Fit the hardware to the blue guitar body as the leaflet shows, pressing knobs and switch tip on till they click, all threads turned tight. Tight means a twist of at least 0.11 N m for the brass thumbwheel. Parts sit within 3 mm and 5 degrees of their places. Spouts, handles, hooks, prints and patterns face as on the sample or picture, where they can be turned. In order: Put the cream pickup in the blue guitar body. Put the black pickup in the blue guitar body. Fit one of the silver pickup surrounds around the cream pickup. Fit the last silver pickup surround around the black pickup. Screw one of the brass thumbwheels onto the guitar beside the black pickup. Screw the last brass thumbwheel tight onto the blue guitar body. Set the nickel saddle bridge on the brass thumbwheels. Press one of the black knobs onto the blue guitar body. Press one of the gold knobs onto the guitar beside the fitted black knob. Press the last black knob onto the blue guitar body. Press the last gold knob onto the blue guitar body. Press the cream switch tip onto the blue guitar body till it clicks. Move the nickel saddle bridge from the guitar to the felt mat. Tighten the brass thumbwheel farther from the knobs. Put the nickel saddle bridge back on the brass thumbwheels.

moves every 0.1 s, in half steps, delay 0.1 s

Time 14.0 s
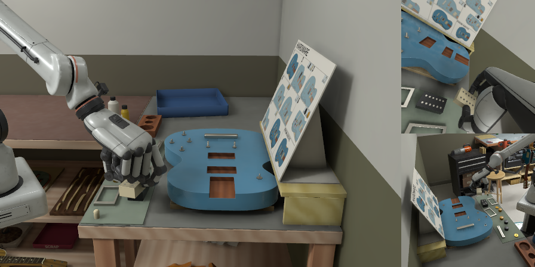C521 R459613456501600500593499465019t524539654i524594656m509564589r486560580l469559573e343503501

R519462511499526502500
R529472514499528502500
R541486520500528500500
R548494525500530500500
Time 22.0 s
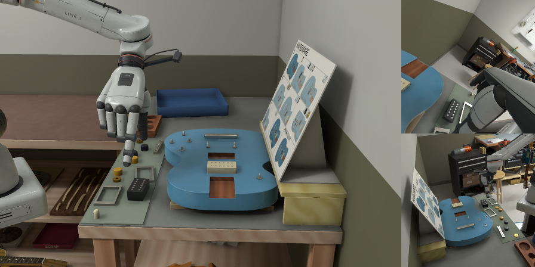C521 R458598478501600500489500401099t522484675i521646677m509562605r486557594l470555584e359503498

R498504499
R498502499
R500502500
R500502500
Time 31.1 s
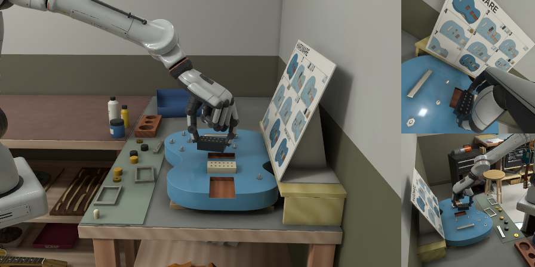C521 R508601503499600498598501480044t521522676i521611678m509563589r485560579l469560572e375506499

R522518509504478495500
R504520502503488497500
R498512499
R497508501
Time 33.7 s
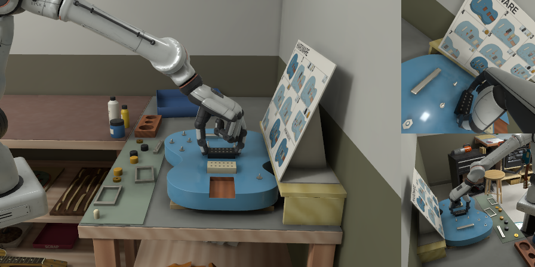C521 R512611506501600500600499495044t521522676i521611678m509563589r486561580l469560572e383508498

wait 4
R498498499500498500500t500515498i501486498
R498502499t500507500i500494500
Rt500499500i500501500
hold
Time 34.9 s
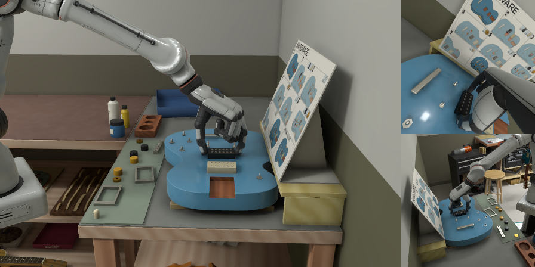C521 R512611506501600500600499496048t521519677i521613678m509563589r486561580l469560572e383508498

R498460499500520500500t500493500i500507500m500499506r500497504l501498505
R496448500500536500500t500489500i500511500m500498510r500496505l500498505
R492444499499548502500t501485500i500515500m500498511r500500507l501497508
R483446493499556502500t501484500i500517500m500500508r500499505l500499505
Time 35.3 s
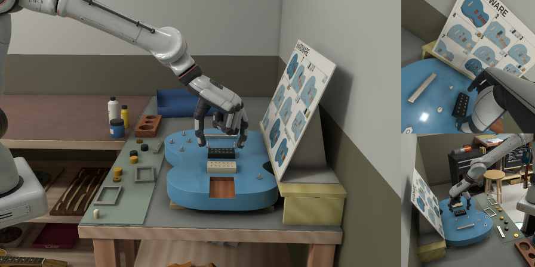C521 R512603506501600500598499482059t521511677i521622678m509562595r486558583l469558576e381508499

R467462486497560501500t500483500i500516500m500501506l500500504
R450480479497560501500t500484498i500515498r500500503l501500502
R443492475497558501500m500500502r500500503l501500502
R443498475499558502500r500500503l501500502
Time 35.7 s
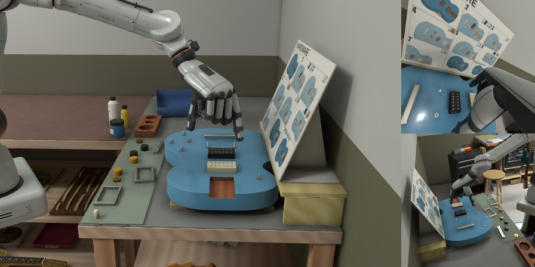C521 R506595503501600501581500442093t521489676i521645677m509562604r486558589l469557581e377506501

R443500475498560504500t500498500r500500503l500500502
R442500473498558504500r500500503
R441500475498558504500l501499501
R441500475498558504500l501499501
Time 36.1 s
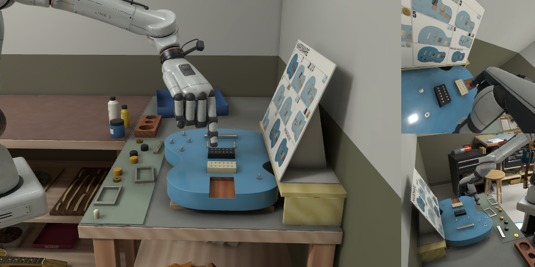C521 R494595497502600501549500413098t521484675i521645677m509562605r486558593l469556584e374506502

R443502475498558504500
R443502475498560504500
R441500475500560504500
R441500475500558504500
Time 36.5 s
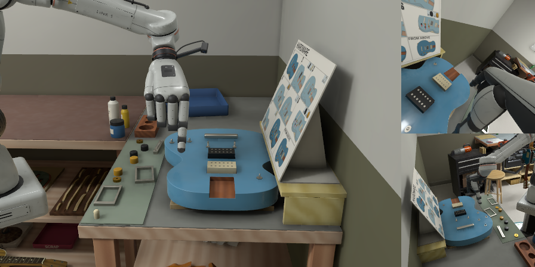C521 R482595492502600500508500400098t521484675i521645677m509562605r486557594l470555585e375506502

R444502474498558504500
R444502474498560504500
R441502475500560504500
R441500475500558504500
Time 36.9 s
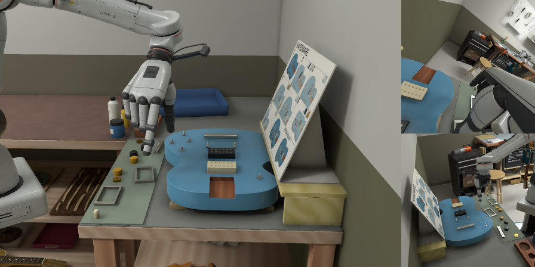C521 R470595486502600500465500406098t521484675i521645677m509562605r486557594l470555585e377507502

R441500475501560503500
R443500475501560503500
R444500474500558504500
R442500473500558504500
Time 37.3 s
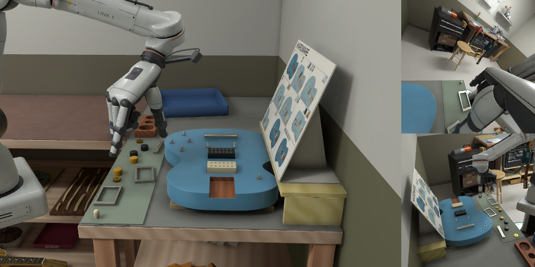C521 R458595481502600500428501430098t521484675i521645677m509562605r486557594l470555585e377506499

R441500475501560503500
R441500475499560502500
R445502476499558502500
R449504478501554503500
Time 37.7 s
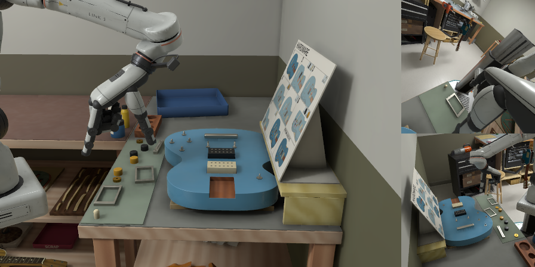C521 R446595475502600499406501467098t521484675i521645677m509562605r486557594l470555585e375506496

R465512485501544503500
R485518494501530503500
R496518498501516503500
R498514499
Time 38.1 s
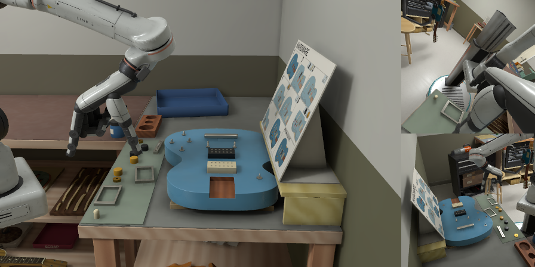C521 R438598472501600499400501499098t521484675i521645677m509562605r486557594l470555585e374506494

hold
R499502502
hold
R498500499
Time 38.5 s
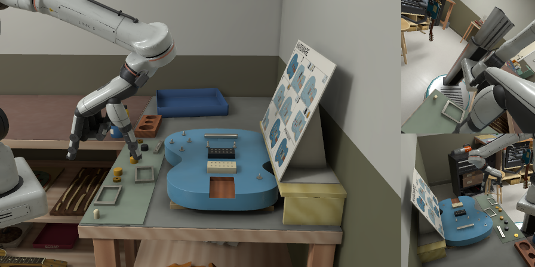C521 R438600472500600499400500502098t521484675i521645677m509562605r486557594l470555585e375506493

hold
hold
hold
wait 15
R500500500t500510502i500494501
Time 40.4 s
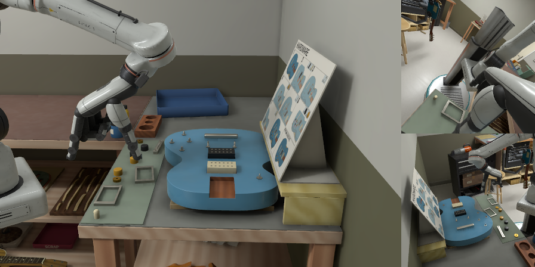C521 R438600472500600499400500502098t521484675i521645677m509562605r486557594l470555585e375506493

R500504500t500515502i500489501
R499508502t500514501i500491500
R499512502t500510499i500494498
R500516500t500509499i500493499
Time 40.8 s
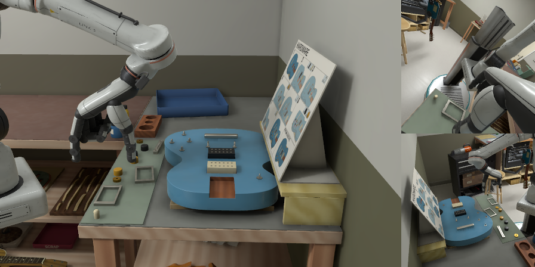C521 R438601472500600499400500502076t521500677i521633679m509562605r486557594l470555585e375506493

R500522500t500511500i500489500
R498528499t500513500i500487500
R497530501t500512500i500488500
R498532499t500509498i500488494
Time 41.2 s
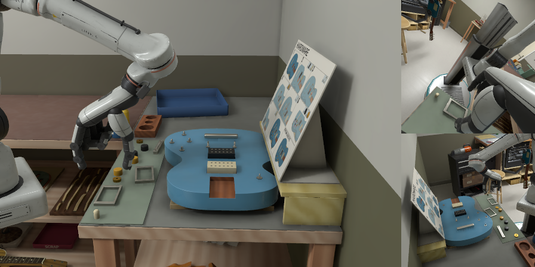C521 R438607472500600499400500502055t521514677i521619678m509562605r486557594l470555585e377506493

R500532500t500508493i500488486
R497528501t500509485i500494491
R497524501t501507486i501497491
R498520499i501498494
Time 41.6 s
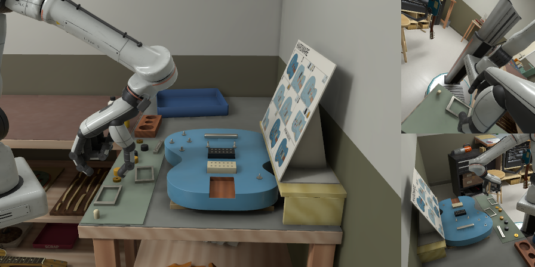C521 R438614472500600499400500502035t522527665i521606667m509562605r486557594l470555585e379507493

R500516500t501507492i501495495
R499514502t500501498i500499498
R498512499i500501500
R498508499t499497502
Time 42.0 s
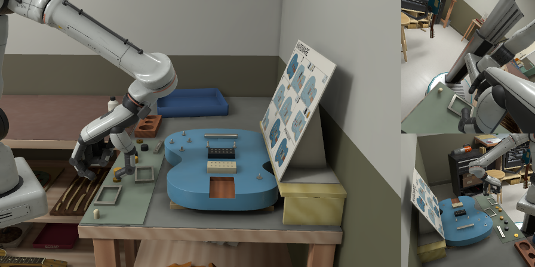C521 R438617472500600499400500502029t523532658i522602661m509562605r486557594l470555585e381508492

R498506499
R499506502
R500504500
R500504500498502499500
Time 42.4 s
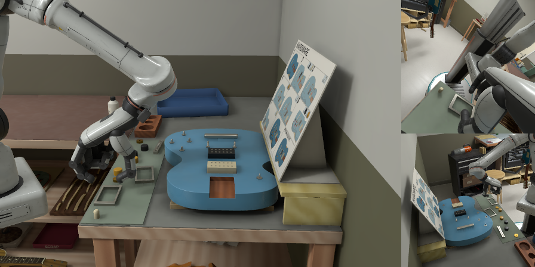C521 R438619472500600500400500502032t522530659i522604661m509562605r486557594l470555585e382508492

hold
R497502501
hold
hold
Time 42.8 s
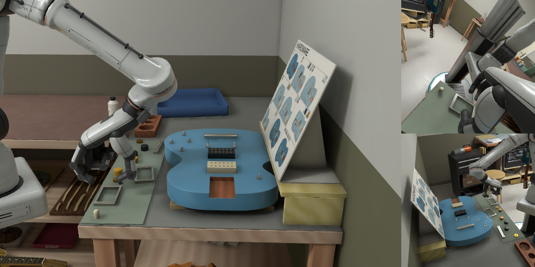C521 R438620472500600499400500503032t522530659i522604661m509562605r486557594l470555585e382508492

R500500500
hold
hold
R498500499
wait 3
R499512502
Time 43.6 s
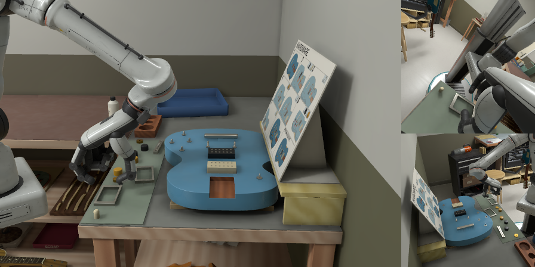C521 R438620472500600499400500503032t522530659i522604661m509562605r486557594l470555585e382508492

R499526502
R498536499
R498536499
R497530501503500499500
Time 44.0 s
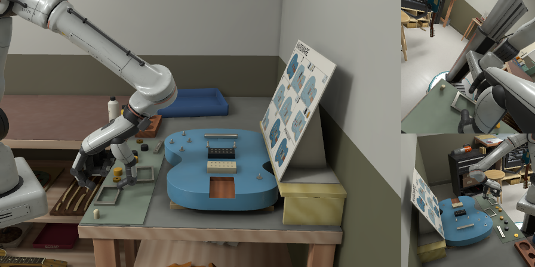C521 R439625472500600499400500502032t522530659i522604661m509562605r486557594l470555585e384509492

R499520502t502503495i501497495
R500512500t502505495i501495495
R498506499i501495497
R498502499i501496500
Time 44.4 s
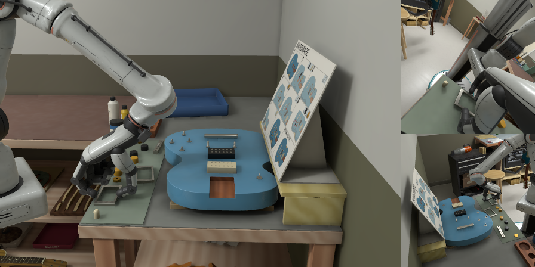C521 R439630472500600500400500503027t524533655i523601657m509562605r486557594l470555585e387510491

Rt499499503i500498500
Rt499504502i501495498m500500497r500500497l500500497
Rt500509499i501491496m500500495r500500496l501500496
Rt500507499i501493497r500500496
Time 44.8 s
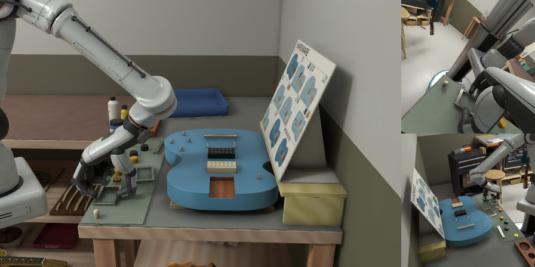C521 R438631472500600500400500503026t523533657i524599657m509562604r486557593l470555584e387510491

Rt501508497i501491497m500500495r500500496l501501496
Rt501509496m500500496r500500496
Rt501510496i502490497m500500496r500500496l501501497
R500498500m500500496r500501496l500501497
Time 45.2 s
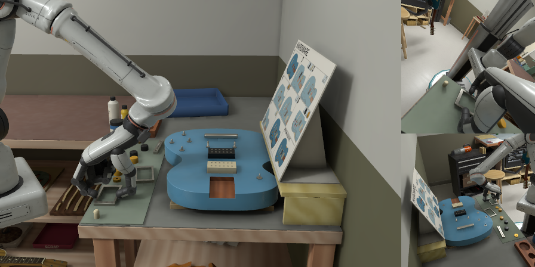C521 R438631472501600500400501502026t523533656i523599656m509562598r486557588l470556579e387510491

R500488500500498500500t501511496i502489496m500500496r500501496l500501497
R497474501500494500500m500500496r499501496l500501497
R497448501500480500500m500501496r499501497l500501497
R500426500500468500500
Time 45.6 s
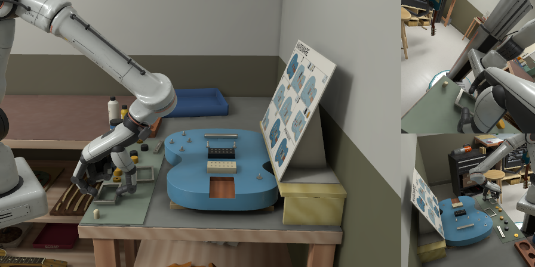C521 R438628472501600500400501500026t524533656i524599657m509562593r486558583l470558575e385510492

R510410502502460501500m500502498r500502498l500501498
R524408504502456501500
R553430508501454503500
R582456511499454502500r499502499
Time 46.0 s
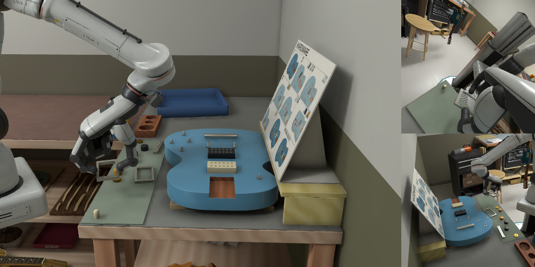C521 R441610473501600502404501473027t524533656i524599657m509564589r486560580l469559572e376506495

R598482514499454502500
R603494514502452501500
R605500515502452501500
R605500515501452498500
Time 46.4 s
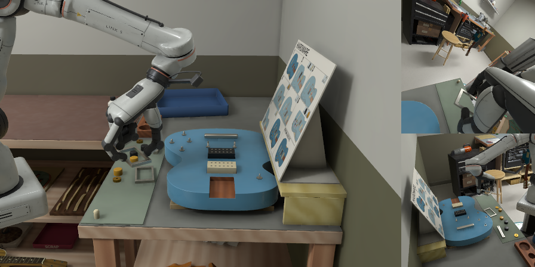C521 R460604475498600502419500441027t524533656i524599657m509564589r485561580l469559572e387510497

R605500515501452498500
R605500515501452498500
R605500515501452498500
R603498514501454498500
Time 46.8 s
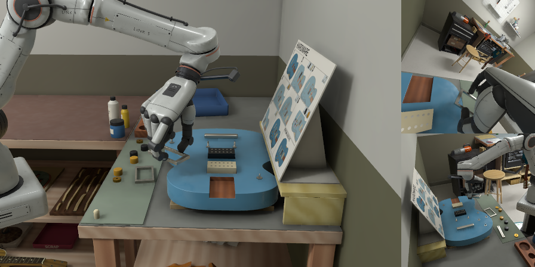C521 R483604478495600502444499417027t524533656i524599657m509564589r485561580l469559572e400517501

R603498514502454496500
R600500515502454496500
R587500511502458496500
R570502510502466496500
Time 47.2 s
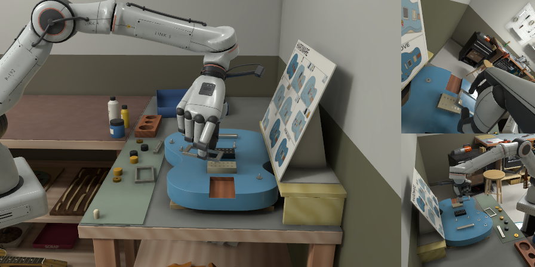C521 R505604481493600501475499403027t524533656i524599657m509564589r485561580l469559572e411526503

R539508506500476496500
R516516503500484496500
R502516501
R500510500
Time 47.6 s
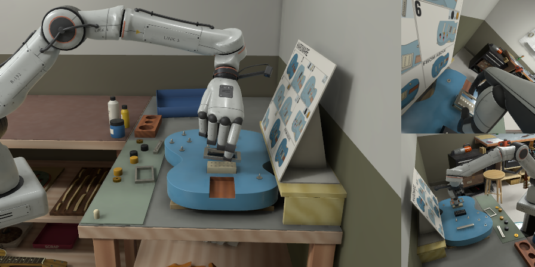C521 R515607483493600500494500400027t524533656i524599657m509564589r485561580l469559572e414529504

R498506499
hold
R498500499500498500500
hold
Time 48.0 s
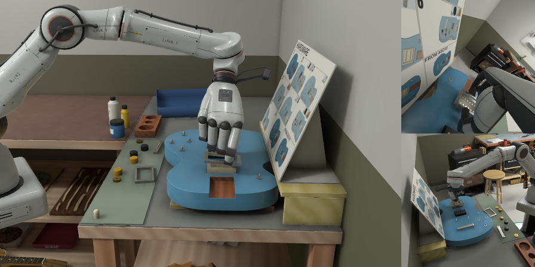C521 R515609483494600500494500400027t524533656i524599657m509564589r485561580l469559572e414529504

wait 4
R497496501
hold
hold
hold
